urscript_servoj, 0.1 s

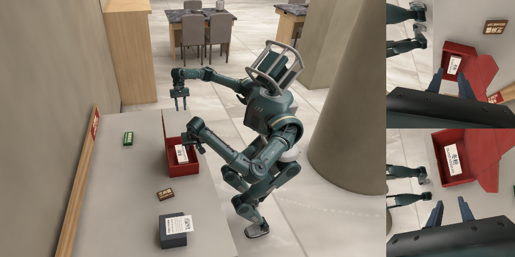R joints 97 45 -74 87 -71 97 -43, 495 -183 1025, -1 34 -94, 100 0 -1, 35. L joints 87 42 -59 87 104 -101 -42, 497 175 1031, -1 -41 -91, 100 -2 0, 35. Torso joints 304. Base. Camera 658 1036 1810, -15 -78 -61, -98 19 -1
servoj([1.6893, 0.7794, -1.2927, 1.5166, -1.2406, 1.6939, -0.7455]) # right
rq_move(174) # right
servoj([1.5218, 0.7404, -1.0352, 1.5139, 1.8177, -1.7662, -0.7333]) # left
rq_move(175) # left
set_torso([0.304])
set_base([0.000, 0.000, 0.0000])

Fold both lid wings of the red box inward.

servoj([1.7148, 0.6512, -1.3329, 1.2829, -1.2710, 1.6971, -0.8551]) # right
servoj([1.5834, 0.6188, -1.0956, 1.2789, 1.7612, -1.7811, -0.8391]) # left
